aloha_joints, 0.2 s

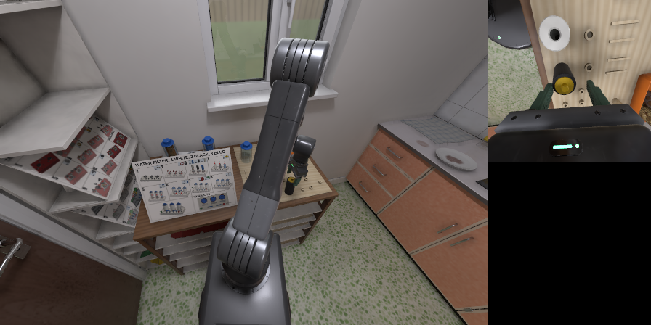R joints 23 44 100 4 32 -131, 450 -229 114, 8 0 -100, 97 25 8, 66. Torso joints 535. Base. Camera -88 1 777, 69 2 -72, 2 -100 0
[0.403, 0.765, 1.742, 0.066, 0.563, -2.281, 0.60, 0.535, 0.000, 0.000, 0.000]

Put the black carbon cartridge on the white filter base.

[0.392, 0.769, 1.738, 0.017, 0.599, -2.229, 0.60, 0.535, 0.000, 0.000, -0.001]
